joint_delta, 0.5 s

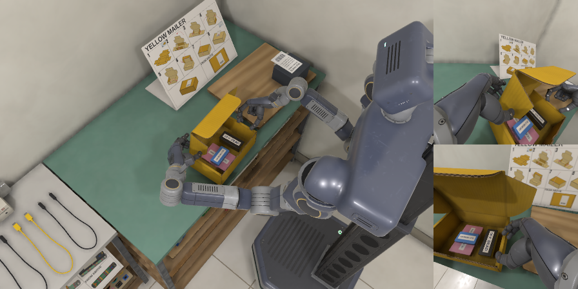R joints 26 1 -31 110 23 -70 24, 453 -69 871, 0 58 -82, 99 -9 -7, 42, tips 19 22 124, 25 79 125, 7 78 125, -10 41 63, -21 40 57. L joints -2 29 37 77 52 -98 -21, 526 162 926, -14 -82 -56, -96 26 -14, 53, tips 14 -21 124, 21 -102 125, 4 -76 125, -12 -73 121, -28 -79 109. Torso joints 591. Base. Camera 58 666 2039, 31 -43 -85, -81 -59 0

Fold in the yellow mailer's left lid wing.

R498498498493496499500506t496494501i498499500m500501500r500500502l500500500 L462498497495502529558492t502494499i500502501m500503500r500489500l500493500 B500500500
